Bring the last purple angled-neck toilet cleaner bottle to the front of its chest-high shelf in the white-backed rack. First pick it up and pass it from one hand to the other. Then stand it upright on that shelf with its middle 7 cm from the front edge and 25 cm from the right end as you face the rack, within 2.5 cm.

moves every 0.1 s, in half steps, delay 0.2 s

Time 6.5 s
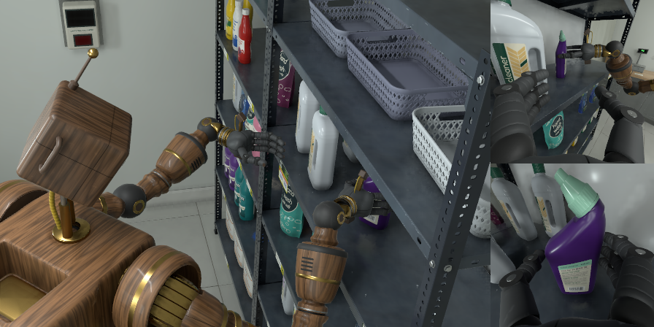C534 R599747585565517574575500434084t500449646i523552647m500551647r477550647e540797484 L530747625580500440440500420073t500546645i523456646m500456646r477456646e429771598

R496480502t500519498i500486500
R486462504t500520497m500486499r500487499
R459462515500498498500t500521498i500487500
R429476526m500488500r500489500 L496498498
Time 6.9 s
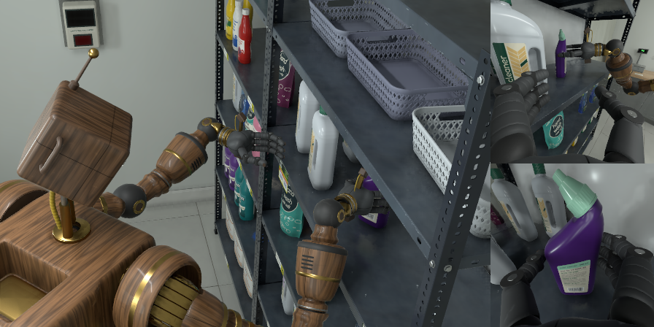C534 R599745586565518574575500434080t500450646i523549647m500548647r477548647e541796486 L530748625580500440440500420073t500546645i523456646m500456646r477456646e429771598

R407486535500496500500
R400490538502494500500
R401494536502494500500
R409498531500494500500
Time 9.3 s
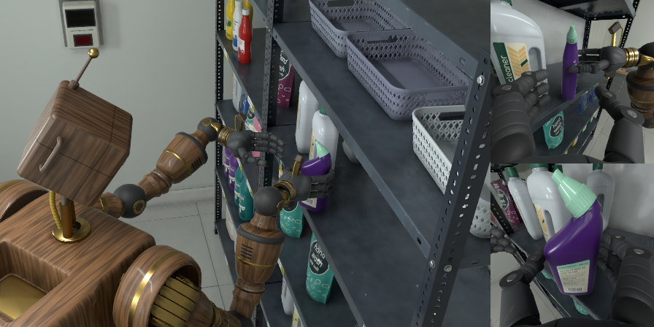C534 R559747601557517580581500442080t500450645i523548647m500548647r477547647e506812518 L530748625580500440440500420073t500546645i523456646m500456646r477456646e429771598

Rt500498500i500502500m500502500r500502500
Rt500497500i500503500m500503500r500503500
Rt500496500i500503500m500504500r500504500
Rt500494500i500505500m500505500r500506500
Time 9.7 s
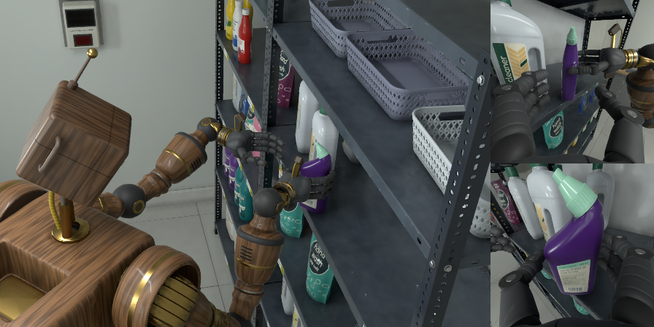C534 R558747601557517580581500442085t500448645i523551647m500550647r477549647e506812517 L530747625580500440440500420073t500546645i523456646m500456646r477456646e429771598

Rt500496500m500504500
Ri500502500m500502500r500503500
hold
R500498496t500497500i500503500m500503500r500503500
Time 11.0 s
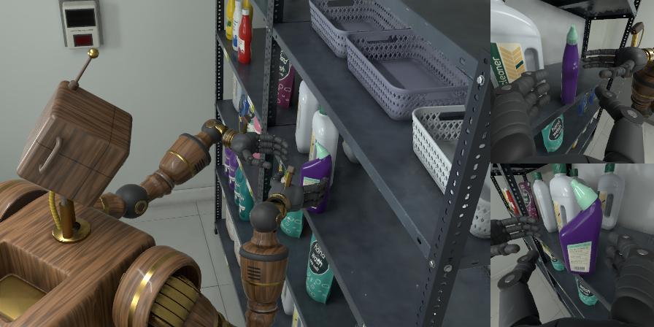C534 R547745589543515589590501457109t500436645i523562647m500562647r477562647e519813500 L534748622580500440440500420073t500546645i523456646m500456646r477456646e431770596

R437412552510484497500 L517502490
R444414541508484497500 L518498486
R449420530508486497500 L518498482
R455430525506488497500 L516498484
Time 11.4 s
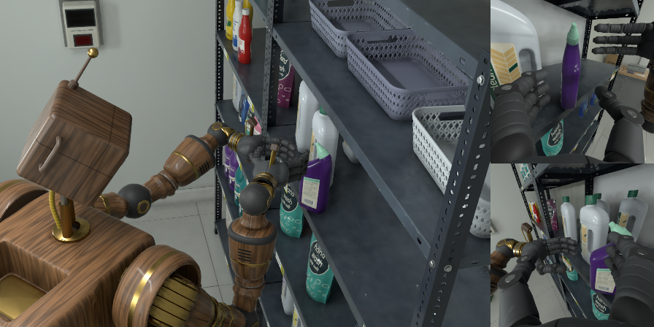C534 R534727598532506595595501468109t500435645i523562647m500562647r477562647e508807524 L538748619580500440440500420073t500546645i523456646m500456646r477456646e433769594

R461442525504492498500 L511500491
R468456522504494498500 L504500498
R476468517502494498500
R487482508502496500500
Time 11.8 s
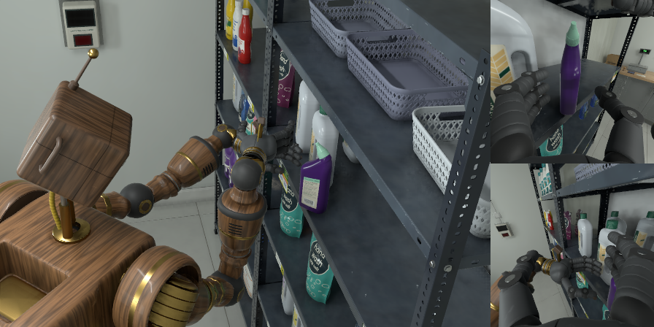C534 R523711604523501597597500477109t500435645i523562647m500562647r477562647e498795541 L542748616580500440440500420073t500546645i523456646m500456646r477456646e435767593

hold
hold
hold
hold
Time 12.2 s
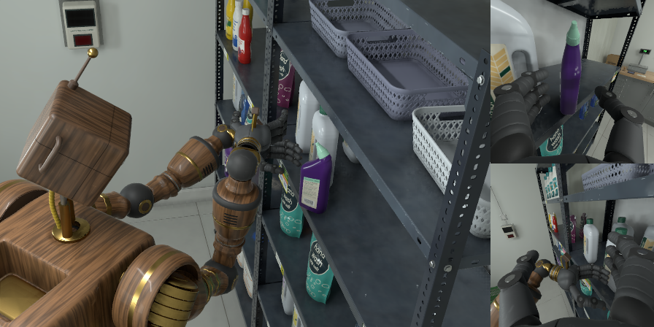C534 R520707607520500598598499480109t500435645i523562647m500562647r477562647e496791545 L542748616580500440440500420073t500546645i523456646m500456646r477456646e435767593

hold
R500500500
L498498498
R502500498
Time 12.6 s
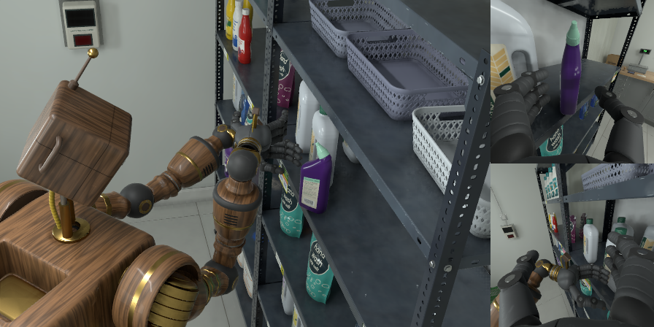C534 R520707607520500598598500480109t500435645i523562647m500562647r477562647e496791545 L542748616580500440440500420073t500546645i523456646m500456646r477456646e435767593

hold
hold
hold
L517496488
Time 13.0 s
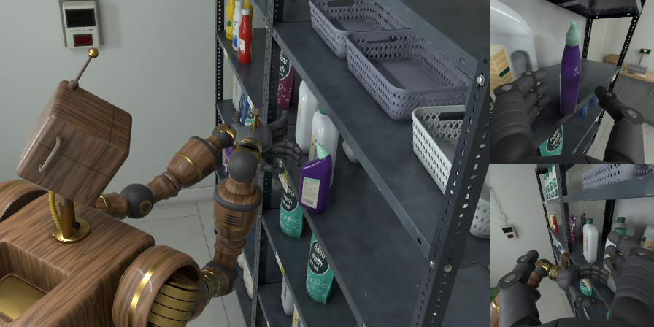C534 R520707607520500598598500480109t500435645i523562647m500562647r477562647e496792544 L542748616580500440440500420073t500546645i523456646m500456646r477456646e435768593

L535492476500498500500
L547490468t500495500i500503500m500503500r500503500
L548494466t500497500
L540498467t500495500i500505500m500505500r500505500
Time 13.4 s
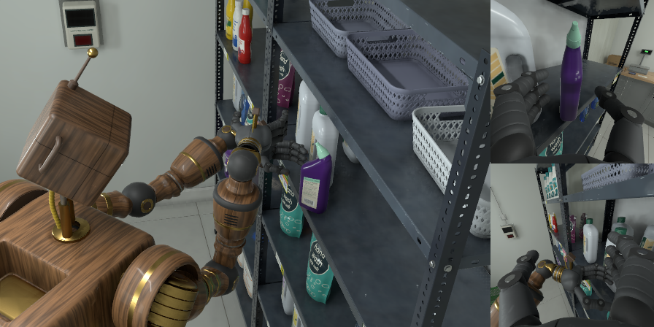C534 R520707607520500598598499480109t500435645i523562647m500562647r477562647e496792544 L547747613580500441441500420073t500546645i523456646m500456646r477456646e437766592

R496498498 L531496470i500502500m500502500r500502500
L526496481502498500500t500489499i500506500m500506500r500506500
R502500502 L523500487t500495500
L515502492t500494499
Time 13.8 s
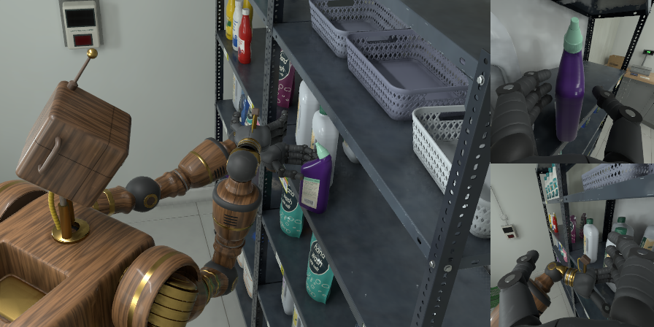C534 R520707607520500598598500480109t500435645i523562647m500562647r477562647e495792544 L555746606581500441441500419065t500542645i523459646m500459646r477459646e441758589

Lt500487497i500509499m500509499r500509499
Lt500501500i500501500m500501500r500501500
Lt500498501i500503500m500503500r500503500
L494498501t500502501i500504500m500504500r500504500
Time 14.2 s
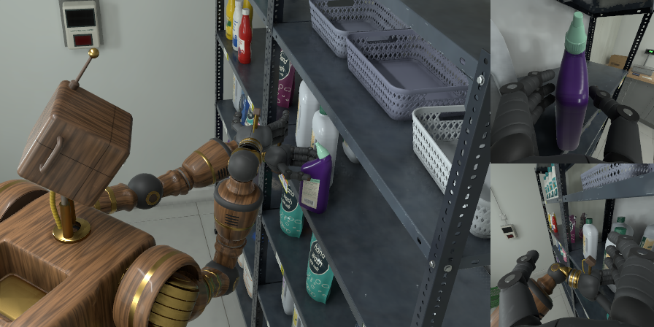C534 R521707607520500598598500480109t500435645i523562647m500562647r477562647e496792544 L558747605581500441441500419048t500532644i523466646m500466646r477466646e442755588

hold
L500500500t500501500i500505500m500500501r500500501
Li500504500m500498500r500498500
Li500504500m500498500r500498500
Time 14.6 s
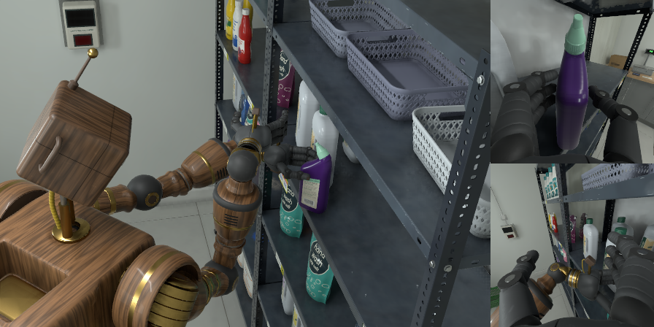C534 R520707607520500598598500480109t500435645i523562647m500562647r477562647e496792544 L557747605581500441441501419047t500533645i523470646m500469646r477469646e442757588

Lt500498500i500501500m500502500r500502500
Lt500491498i500503499m500506499r500506499
Lt500483496i500507498m500510498r500510498
Lt500478494i500510498m500512498r500512498
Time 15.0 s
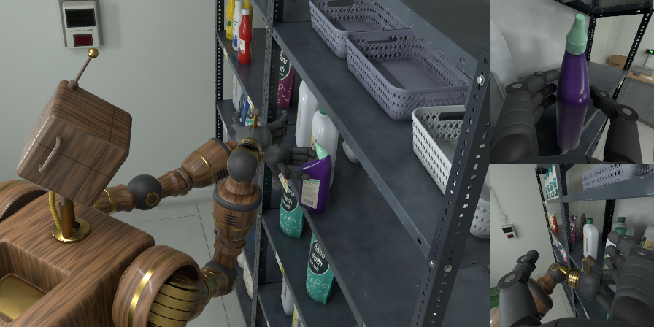C534 R520707607520500598598500480109t500435645i523562647m500562647r477562647e496792544 L557747605581500441441500419048t500533645i523472646m500468647r477468647e442756588

L498496500t500481495i500511498m500511498r500511498
L492482503498502500500t500480494i500513497m500512497r500513497
L483468510
L461470525500506498500i500512497
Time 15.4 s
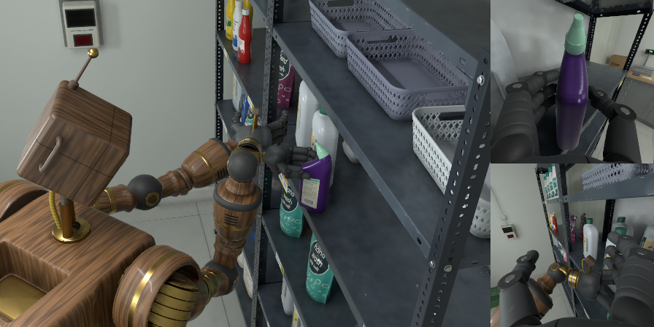C534 R520707607520500598598500480109t500435645i523562647m500562647r477562647e496792544 L557746605581500441441500419041t500530644i523473646m500471646r477470646e442756588

L436484538500512498500m500512498
L419496548500514498500
L411502551500512500500
L409500551500510500500
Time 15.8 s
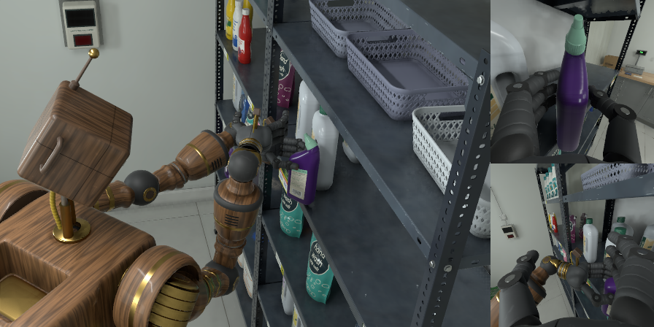C534 R520707607520500598598500480109t500435645i523562647m500562647r477562647e496792544 L547742612577500436436500423041t500530644i523473646m500471646r477471646e439756592

L413488550
L433458546502496500500
L458428541502486500500
L484404532500478500500
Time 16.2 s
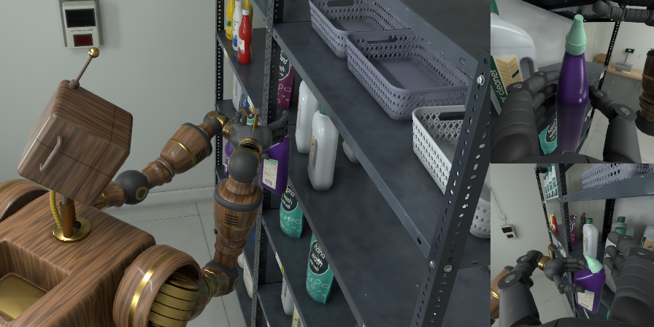C534 R521707607520500598598500480109t500435645i523562647m500562647r477562647e496792544 L529742624574500433433499426041t500530644i523473646m500471647r477471646e431761600

L499398522500472498500
L505394511500470498500
L504394504498470498500
R500498496 L495396494500470498500
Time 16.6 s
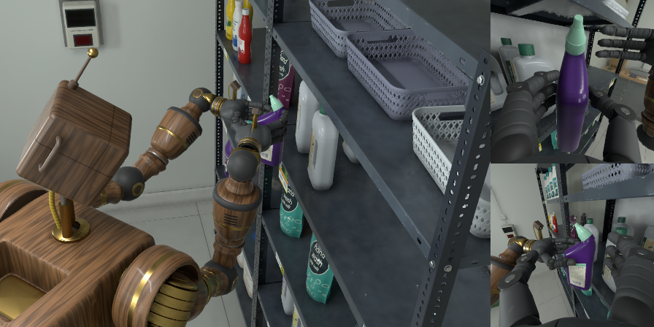C534 R520707607520500598598500480109t500435645i523562647m500562647r477562647e495792544 L526722631585501447447500415041t500530644i523473646m500471647r477471646e428760603

L484404488500470500500
L480418480500474500500
L479434476500478498500
L483452478500482498500
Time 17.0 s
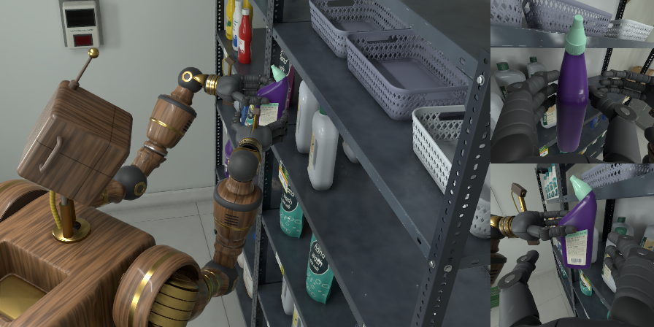C534 R520707607520500598598500480109t500435645i523562647m500562647r477562647e496792544 L524700631595501468468500405041t500530644i523473646m500471647r477471646e429759602

L488466481500488498500
L493480489
L497492494
hold
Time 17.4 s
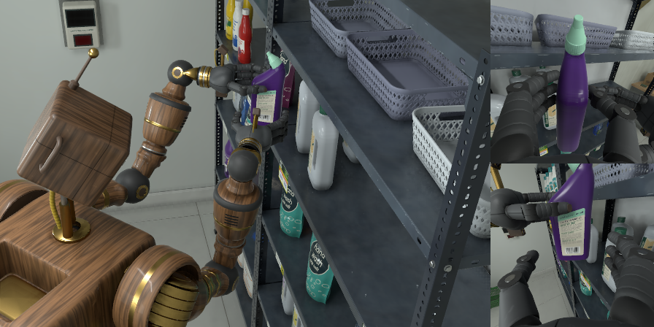C534 R520707607520500598598500480109t500435645i523562647m500562647r477562647e496792544 L521691627598500479479500402041t500530644i523473646m500471647r477471646e432760599

hold
hold
hold
L497496494
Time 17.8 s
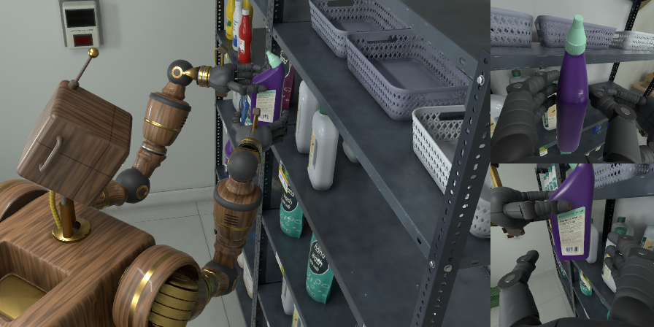C534 R520707607520500598598500480109t500435645i523562647m500562647r477562647e496792544 L521691627598500479479500402041t500530644i523473646m500471647r477471646e432759599

L495494491
L497494492
L502496498
hold
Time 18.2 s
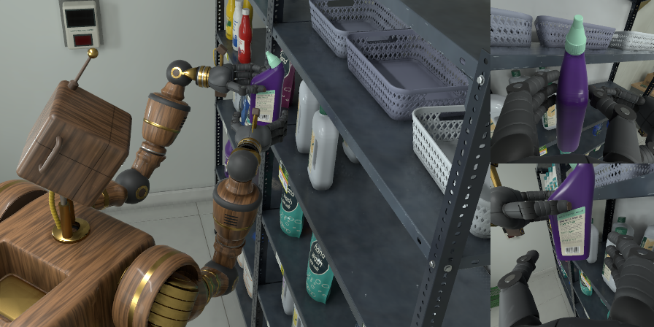C534 R520707607520500598598500480109t500435645i523562647m500562647r477562647e496792544 L521691626598500479479500402041t500530644i523473646m500471647r477471646e432760599

hold
R500500516500500504500
R502500532501500506500t500503500i500498500m500498500r500498500
R503500540500498504500t500506500
